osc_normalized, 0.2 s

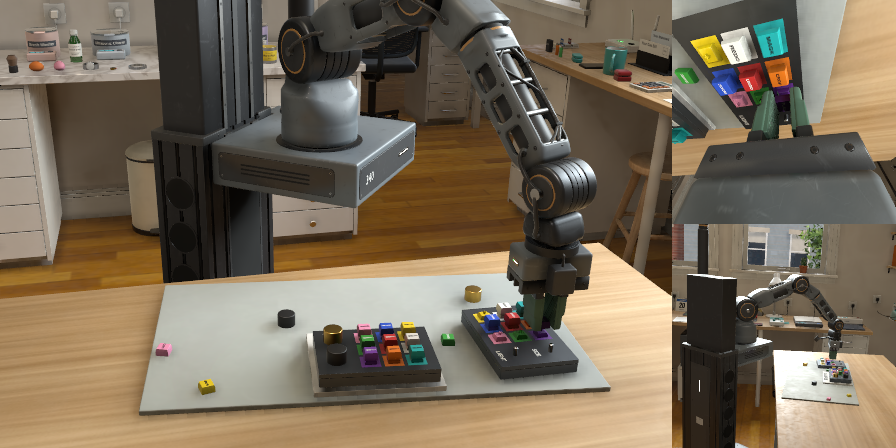R 530 -273 859, 0 0 -100, 82 57 0, 17. Base. Camera 664 -1268 1392, -38 84 -38, 91 41 1

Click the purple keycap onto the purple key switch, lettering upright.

[-0.002, 0.001, -0.025, 0.000, 0.000, 0.000, 1.00, 0.000, 0.000, 0.000]
